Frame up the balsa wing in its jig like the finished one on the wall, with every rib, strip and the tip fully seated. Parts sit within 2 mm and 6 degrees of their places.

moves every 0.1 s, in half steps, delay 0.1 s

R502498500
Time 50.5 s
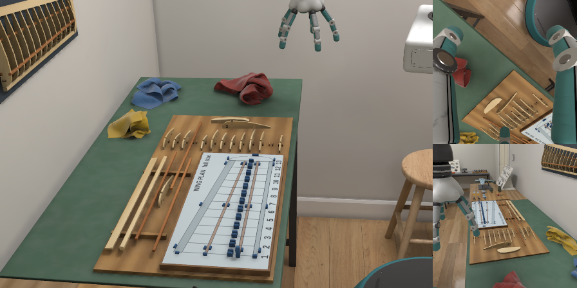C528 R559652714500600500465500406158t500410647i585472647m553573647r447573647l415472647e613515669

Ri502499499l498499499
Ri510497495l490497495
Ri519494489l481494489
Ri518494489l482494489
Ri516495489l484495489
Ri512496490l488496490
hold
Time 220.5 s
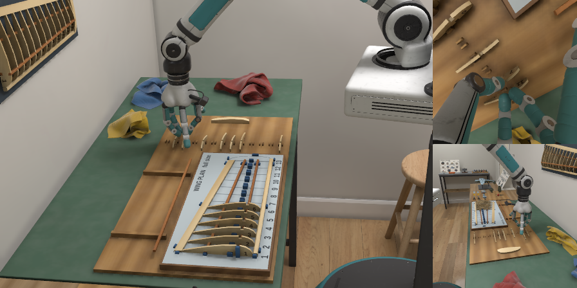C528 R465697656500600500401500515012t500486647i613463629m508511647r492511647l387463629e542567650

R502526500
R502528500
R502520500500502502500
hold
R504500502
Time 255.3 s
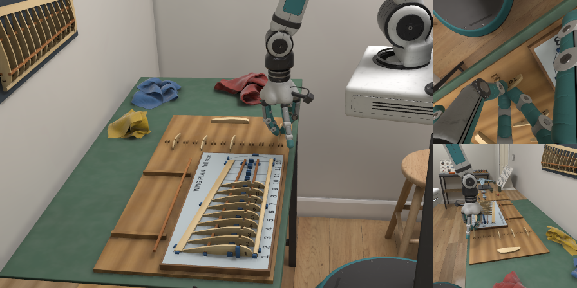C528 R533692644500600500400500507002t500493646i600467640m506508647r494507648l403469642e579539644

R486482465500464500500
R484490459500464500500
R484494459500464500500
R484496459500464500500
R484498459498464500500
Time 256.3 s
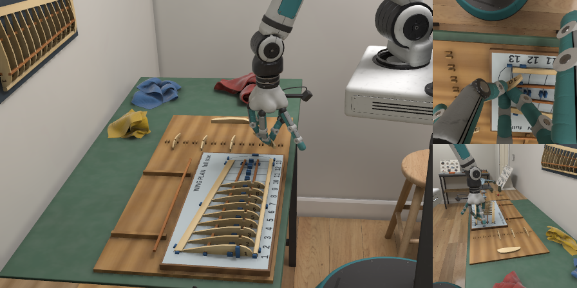C528 R524689621500600500418500443002t500493646i600467640m506508647r494507648l405469643e577540635

R484498459498464502500
R484498457498464502500
R484498459500464500500
R484498459500464500500
R484500459498464500500
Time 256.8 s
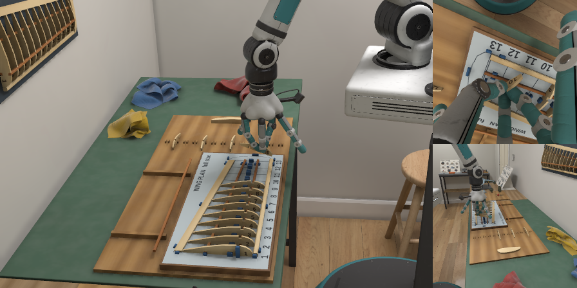C528 R519689610500600500442500419002t500493646i600467640m506508647r494507648l405469643e573543630

R486500459498464500500
R486502459500464500500
R484506459500464502500
R486510461500464500500
R489518469498468500500
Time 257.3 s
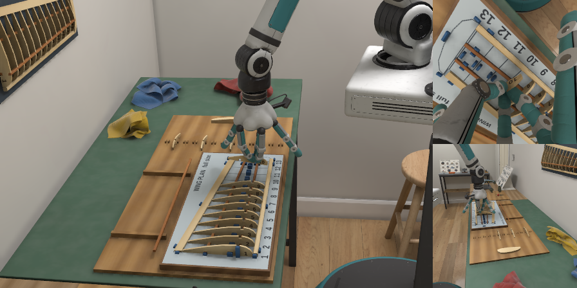C528 R514691598500600500472500404002t500493646i600467640m506508647r494507648l405469643e569546624

R493528478498474500500t500508495r508492494l496498497
R498526490500484502500
hold
hold
R502498502498500500500
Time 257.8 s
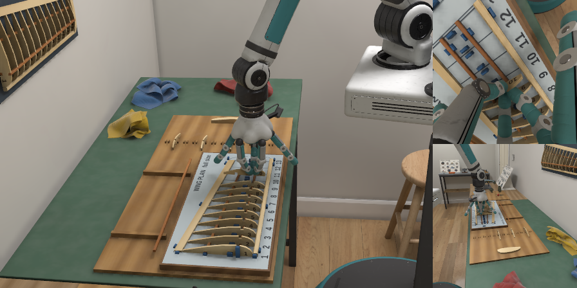C528 R513695595499600500485500401002t500493646i600467640m506508648r494508648l405469643e566549621

hold
R502498502500500500500
R502500502502498500500
R504506502504496498500
R504512502
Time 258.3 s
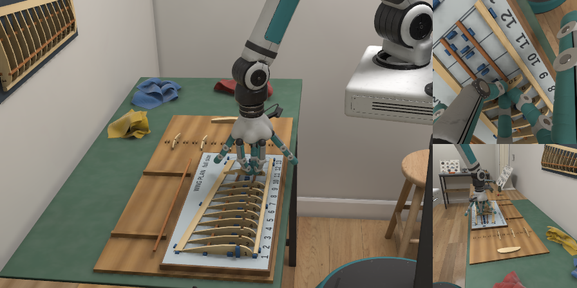C528 R513696595500600501486501401002t500493646i600467640m506508648r494508648l405469643e565550621

R502514502
R502514502
R502512502
R502506502
hold
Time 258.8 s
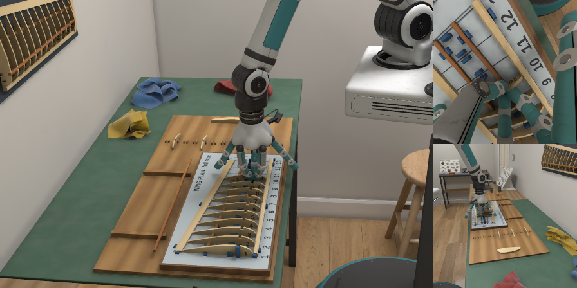C528 R513700595501600502487502401002t500493646i600467640m506508648r494508648l405469643e563552619

hold
Rt500506496m495494496r506494495l497499498
Rt500502499m498498499r502498499l499500499
Rt500499500m500501500r500501500l499500500
hold
Rm500501499r500501499l498499499
